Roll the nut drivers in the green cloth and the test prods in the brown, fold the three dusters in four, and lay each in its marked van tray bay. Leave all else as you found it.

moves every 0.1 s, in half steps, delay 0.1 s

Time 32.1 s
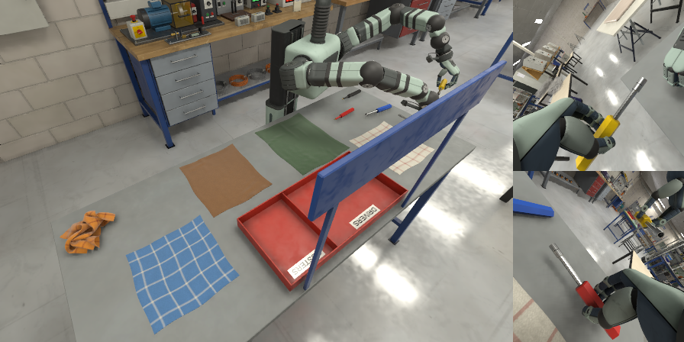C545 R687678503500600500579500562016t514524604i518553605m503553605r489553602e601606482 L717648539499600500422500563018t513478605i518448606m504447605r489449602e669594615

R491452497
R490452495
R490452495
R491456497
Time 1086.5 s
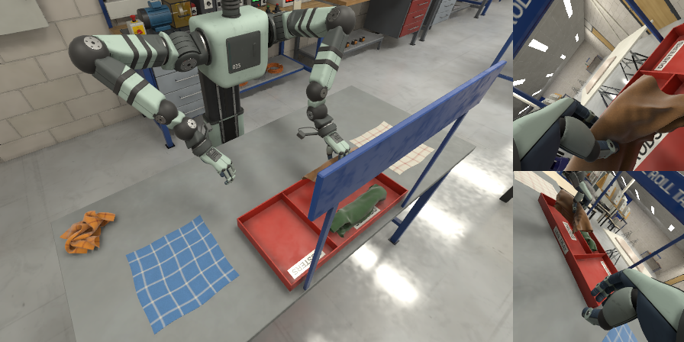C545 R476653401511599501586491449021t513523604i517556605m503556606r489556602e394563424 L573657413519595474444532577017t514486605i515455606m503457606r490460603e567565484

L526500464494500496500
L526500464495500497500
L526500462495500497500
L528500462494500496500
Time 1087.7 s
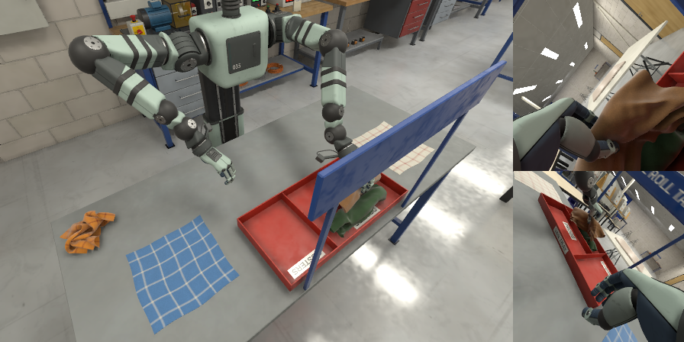C545 R476653401511599501586491449021t513523604i517556605m503556606r489556602e394563424 L587661392525591466447542573017t514486605i515455606m503458606r490460603e563579479

L501522502
L501520502
L497516509
L491510518
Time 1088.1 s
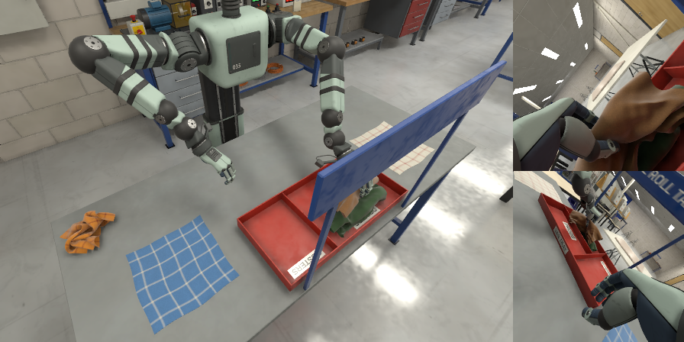C545 R476653401511599501586491449021t513523604i517556605m503556606r489556602e394563424 L587666392525591466447542573017t515486605i515456606m503458606r490460603e562584478

L488508521
L488508521
L488510521
L490508520
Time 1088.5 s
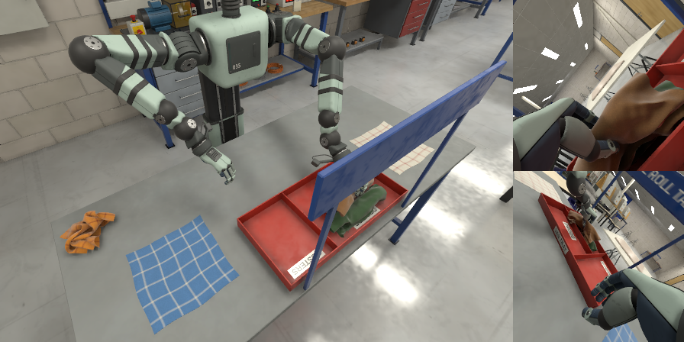C545 R476653401511599501586491449021t513523604i517556605m503556606r489556602e394563424 L585668396525590465447543573017t515486605i515456606m503458606r490460603e563583478

L490508522
L488508523
L488506521503500501500
L488504521
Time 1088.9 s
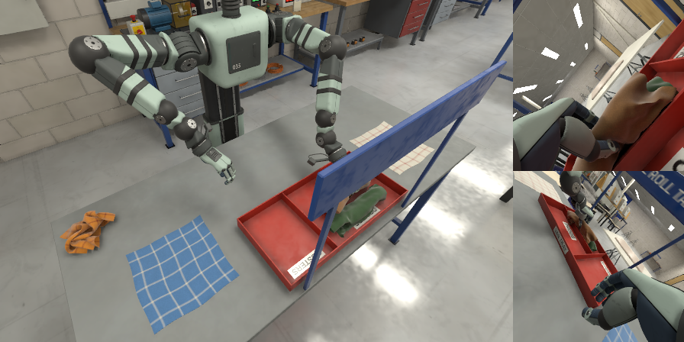C545 R476653401511599501586491449021t513523604i517556605m503556606r489556602e394563424 L582671400525591466447542574017t515486605i515456606m503458606r489460603e564583479

L488502523503500501500
L487502523503498503500
L488502521503498503500
L488504521t500478495
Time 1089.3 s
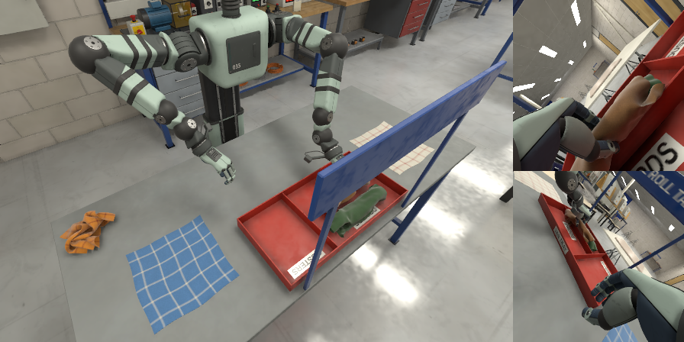C545 R476653401511599501586491449021t513523604i517556605m503556606r489556602e394563424 L579672404523592468446539574017t514486605i515455606m503457606r490460603e565581479

L488504521503500501500
L488504521503500503500
L491504518503500503500
L494506515505500503500t499485497i502510497m500504498
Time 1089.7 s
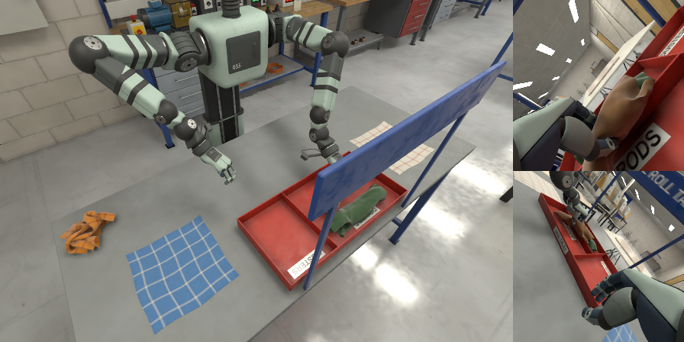C545 R476653401511599501586491449021t513523604i517556605m503556606r489556602e394563424 L577673408522593470445537575014t515483605i515456606m503458606r490462602e565581480

L495506510505500503500t498488498i502508498m500503499
L495508510506500504500
L495508510i499508497m501504499
L495508510503500503500t499486498i499508497
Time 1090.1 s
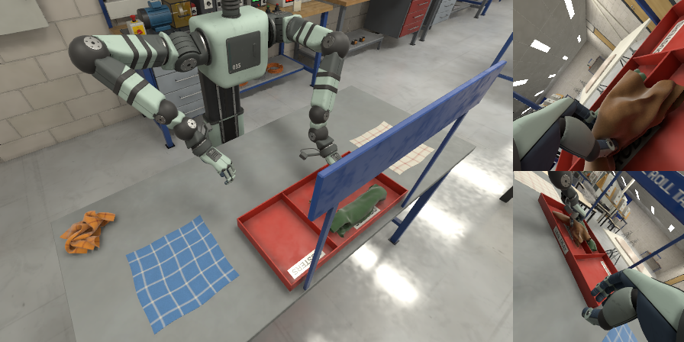C545 R476653401511599501586491449021t513523604i517556605m503556606r489556602e394563424 L576675410520594473444533576014t514485605i518457606m503459606r490462602e566581480

L495508510506500504500
L495508512506500504500
L495508512506500504500m500504499
L495508510508500506500
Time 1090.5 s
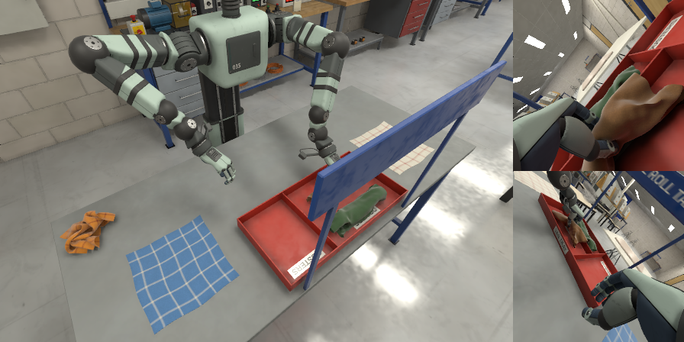C545 R476653401511599501586491449021t513523604i517556605m503556606r489556602e394563424 L575677411517596477443529577014t513486606i518459605m504460606r490462602e566581480

L495508510508500506500
L495508510508500506500t500484497
L495508512509500508500i499506498
L495508512508500506500
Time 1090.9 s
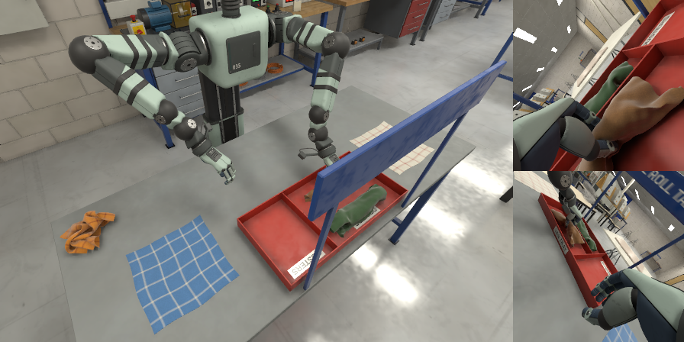C545 R476653401511599501586491449021t513523604i517556605m503556606r489556602e394563424 L573680413512598484442520579012t513485605i518460605m503460606r490462602e566581480

hold
L499502504501500502500
Lt500484497i499506497
Lt500482497i499507497m500505498
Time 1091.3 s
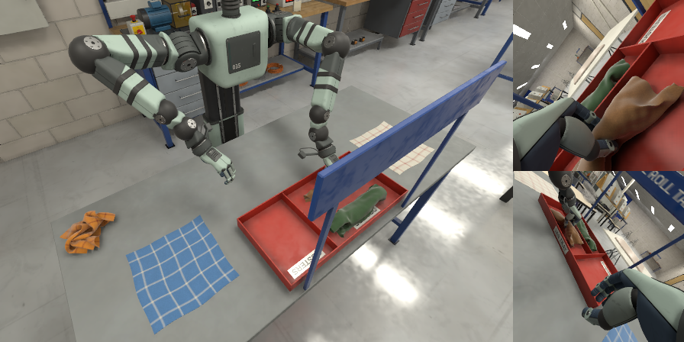C545 R476653401511599501586491449021t513523604i517556605m503556606r489556602e394563424 L573680414510598486442518579012t513484605i518460605m503460606r490462602e566581481

Lt500481496m500505497
Lt500480496i498509497
Lt500480496
Lt500484496m501506497
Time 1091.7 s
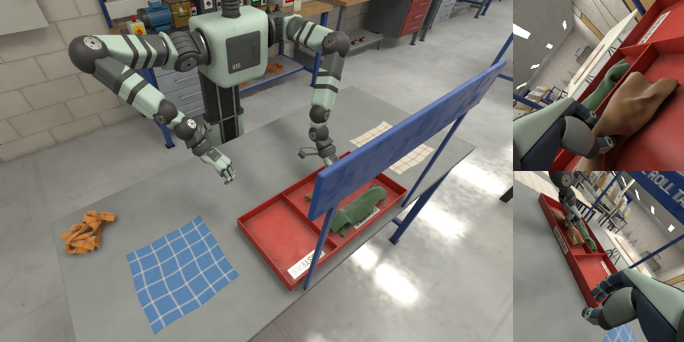C545 R476653401511599501586491449021t513523604i517556605m503556606r489556602e394563424 L573679414510598486442518579003t514477605i517463604m503461606r490462602e566581481

hold
hold
Lt500485496i500506498
hold
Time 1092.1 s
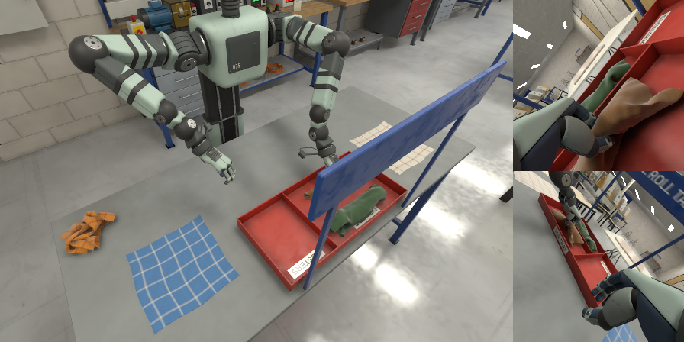C545 R476653401511599501586491449021t513523604i517556605m503556606r489556602e394563424 L573680414510598486442518579001t514477605i517464603m502462605r490462602e566581481

hold
Lt500485496
hold
hold
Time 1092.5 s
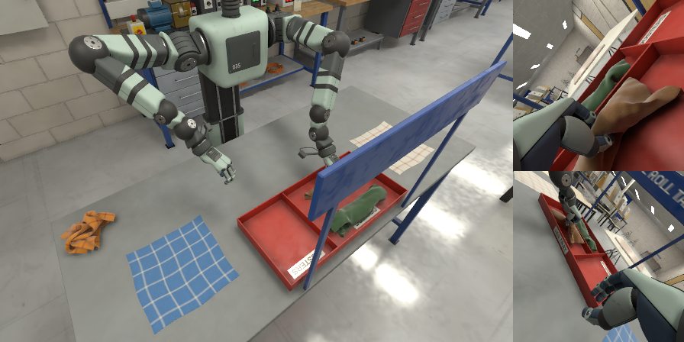C545 R476653401511599501586491449021t513523604i517556605m503556606r489556602e394563424 L573680414510598486442518579001t514476605i518463604m502462605r490462602e566581481

hold
hold
hold
hold
hold
